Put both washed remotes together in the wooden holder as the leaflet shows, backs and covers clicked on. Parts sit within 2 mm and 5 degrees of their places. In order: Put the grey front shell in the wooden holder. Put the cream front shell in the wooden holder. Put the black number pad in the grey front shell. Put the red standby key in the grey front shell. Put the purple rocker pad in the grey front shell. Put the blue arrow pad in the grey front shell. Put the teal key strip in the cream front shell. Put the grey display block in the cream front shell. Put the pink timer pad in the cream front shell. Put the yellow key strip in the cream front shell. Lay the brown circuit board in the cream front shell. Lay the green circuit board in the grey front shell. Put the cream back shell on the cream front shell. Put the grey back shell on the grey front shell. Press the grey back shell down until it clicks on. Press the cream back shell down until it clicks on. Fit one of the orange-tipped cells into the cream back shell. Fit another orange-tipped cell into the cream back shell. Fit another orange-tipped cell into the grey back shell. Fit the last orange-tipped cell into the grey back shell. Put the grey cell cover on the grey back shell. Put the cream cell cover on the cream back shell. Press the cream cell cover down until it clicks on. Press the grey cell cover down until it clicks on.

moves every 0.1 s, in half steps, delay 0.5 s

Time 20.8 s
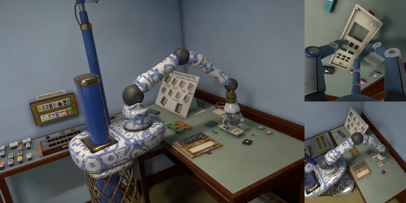C520 R595678602501600500589499546053t500460647i526519646m475519646e528566604

R410498430499580502500
R410500430499580502500
R410502430501578503500
R412502431501578503500
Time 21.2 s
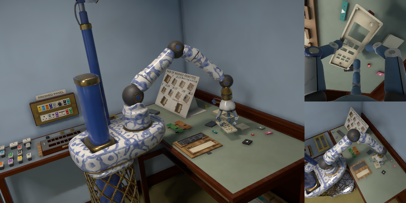C520 R583671592501600501600499508053t500460647i526519646m475519646e521555604

R414504431499576502500
R423512440499568502500
R438520450499556502500e508500486
R459522468499538502500
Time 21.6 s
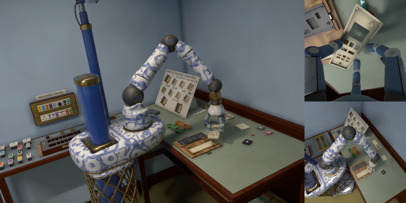C520 R564671577501600501587500451053t500460647i526519646m475519646e514546601

R477518482499520502500
R490510492499508502500
R497504497
hold
